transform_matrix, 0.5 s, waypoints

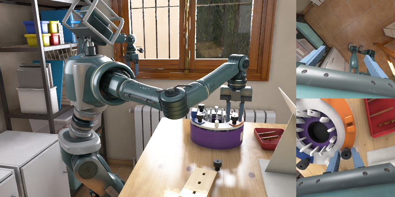R 412 -520 121, -2 -1 -100, 69 -73 -1, 32. L 385 325 186, 0 0 -100, 0 -100 0, 110. Base. Camera -310 -1176 465, 46 85 -27, 88 -48 -3
right matrix: 0.725 0.688 -0.020 0.412 0.688 -0.726 -0.007 -0.520 -0.020 -0.008 -1.000 0.121; gripper: 0.032
left matrix: 1.000 0.001 0.000 0.385 0.001 -1.000 0.000 0.325 0.000 0.000 -1.000 0.186; gripper: 0.110
base: 0.000 0.000 0.000

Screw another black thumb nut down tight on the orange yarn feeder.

right matrix: 0.663 0.748 -0.013 0.412 0.748 -0.663 -0.007 -0.521 -0.014 -0.005 -1.000 0.121; gripper: 0.019
left matrix: 1.000 0.001 0.000 0.384 0.001 -1.000 0.000 0.325 0.000 0.000 -1.000 0.186
